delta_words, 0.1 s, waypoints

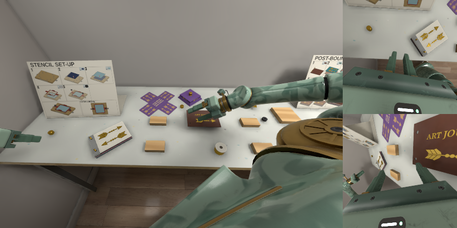R 116 431 393, -78 61 12, 63 76 16, 83. L -478 368 226, 8 88 47, 98 0 -17, 19. Base. Head -34 47. Camera 539, 0 73 68, 100 0 0

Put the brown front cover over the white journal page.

R right 68 up 5 away 24 tipnear 3 cw 4 tipleft 8 open 5 L right 1 tipaway 0 B500500500 E503500
